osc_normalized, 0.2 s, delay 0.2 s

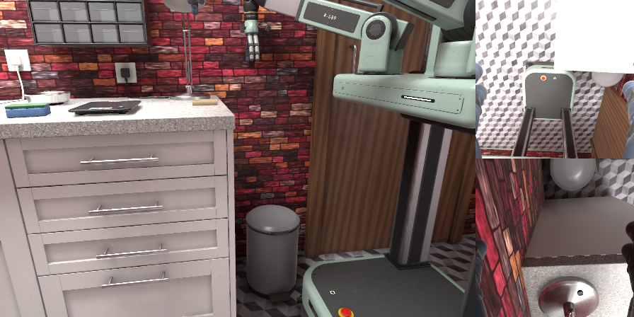R 404 -555 1070, 0 0 -100, 0 100 0, 126, tips 0 -75 146, 12 74 147, -12 74 147. L 644 -26 1184, 0 0 -100, 0 -100 0, 126, tips 0 75 145, 12 -74 147, -12 -74 147. Camera 665 792 1039, -14 -95 -29, -99 15 -1

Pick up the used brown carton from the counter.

[0.057, 0.074, -0.020, 0.009, -0.034, 0.000, -0.70, 0.000, 0.040, -0.002, 0.000, -0.041, -0.002, 0.000, -0.041, -0.002, -0.059, -0.049, -0.072, -0.038, 0.002, -0.014, -0.71, 0.000, -0.040, 0.001, 0.000, 0.041, 0.001, 0.000, 0.041, 0.001]
